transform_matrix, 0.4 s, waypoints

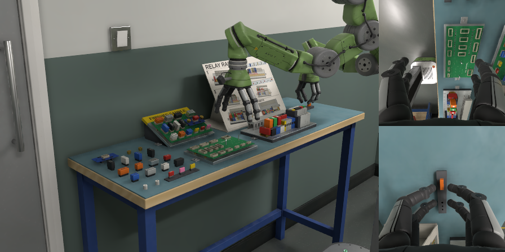R 465 -236 46, 0 0 -100, -100 1 0, 22, tips 18 -19 146, 18 19 147, -18 19 147, -18 -19 147. L 279 518 164, 0 0 -100, 100 -4 0, 126, tips 18 74 147, 18 -74 147, -18 -74 147, -18 74 147. Base. Camera -622 1595 545, 69 -66 -29, -69 -72 -1
right matrix: -0.009 -1.000 -0.001 0.465 -1.000 0.009 -0.002 -0.236 0.002 0.001 -1.000 0.046; gripper: 0.022; thumb: 0.018 -0.019 0.146; index: 0.018 0.019 0.147; middle: -0.018 0.019 0.147; ring: -0.018 -0.019 0.147
left matrix: 0.044 0.999 0.002 0.279 0.999 -0.044 0.000 0.518 0.001 0.002 -1.000 0.164; gripper: 0.126; thumb: 0.018 0.074 0.147; index: 0.018 -0.074 0.147; middle: -0.018 -0.074 0.147; ring: -0.018 0.074 0.147
base: 0.000 0.000 0.000

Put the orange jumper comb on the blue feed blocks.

right matrix: -0.010 -1.000 -0.002 0.465 -1.000 0.010 0.005 -0.236 -0.005 0.002 -1.000 0.031; middle: -0.018 0.018 0.146
